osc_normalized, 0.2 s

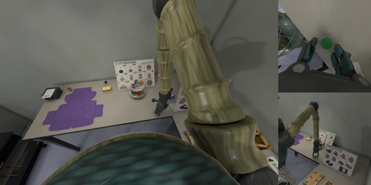R 498 -273 44, 0 0 -100, 65 -76 0, 54. Base. Camera 126 -15 780, 64 -13 -76, -19 -98 0

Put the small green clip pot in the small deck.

[0.000, 0.000, 0.000, 0.000, 0.000, 0.000, 0.48, 0.000, 0.000, 0.000]
